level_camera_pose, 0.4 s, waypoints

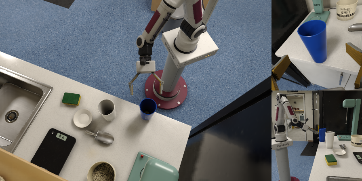R 60 935 365, 3 44 -90, -100 0 -3, 144. Camera 1064, 0 92 38, 100 0 0
R515734341503544410400500497144

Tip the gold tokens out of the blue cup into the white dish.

R516743325503541409400500497121
